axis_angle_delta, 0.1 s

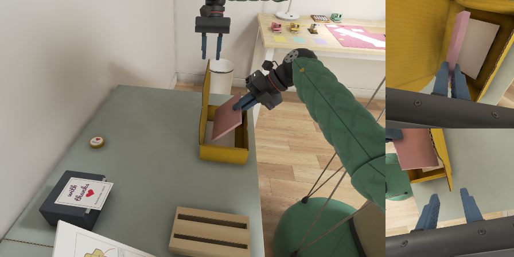R 680 -185 985, -3 31 -95, 100 -1 -3, 36. L 575 -23 894, 67 0 -75, -75 0 -67, 7. Base. Camera 637 595 1328, 10 -75 -65, -99 -14 2

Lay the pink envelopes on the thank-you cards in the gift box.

right position: 0.0 0.0 0.0
left position: 0.2 -0.2 -2.4; rotation: -0.03 -1.00 0.01 6.7; gripper: 0.0
base: 0.0 0.0 0.0
